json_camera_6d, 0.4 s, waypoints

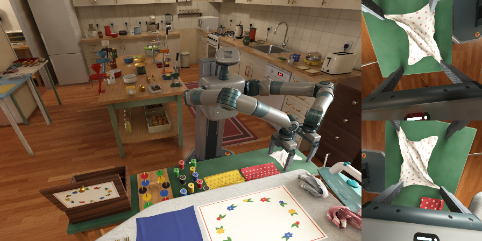R 561 230 1135, 4 84 54, 26 51 -82, 125. L 715 194 1185, 2 84 54, -27 -52 81, 125. Base. Camera 1633, -3 -84 -54
{"right": {"position": [0.561, 0.230, 1.135], "rotation": [0.966, -0.172, 0.195, 0.257, 0.514, -0.818], "gripper": 0.125}, "left": {"position": [0.715, 0.194, 1.185], "rotation": [-0.963, 0.161, -0.218, -0.271, -0.516, 0.813], "gripper": 0.125}, "base": [0.000, 0.000, 0.000]}

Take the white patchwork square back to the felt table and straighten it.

{"right": {"position": [0.552, 0.234, 1.136], "rotation": [0.965, -0.168, 0.204, 0.262, 0.509, -0.820], "gripper": 0.125}, "left": {"position": [0.720, 0.202, 1.177], "rotation": [-0.963, 0.159, -0.217, -0.269, -0.508, 0.818], "gripper": 0.128}, "base": [0.000, 0.000, 0.000]}
